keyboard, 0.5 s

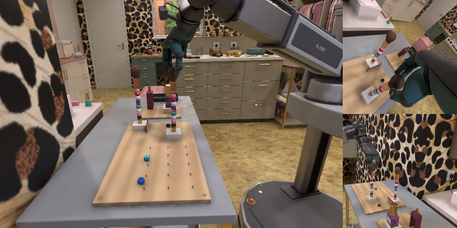R 3 91 616, 0 100 0, -45 0 90, 32, tips 16 24 122, 24 70 123, 6 71 122, -7 29 65, -17 31 57. Base. Camera 316, -1 35 94, 100 2 0

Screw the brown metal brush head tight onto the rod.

> d1 q59 z5 thumb -1 -1 0 index 0 2 0 middle 0 1 0 ring -1 0 6 little -1 0 8
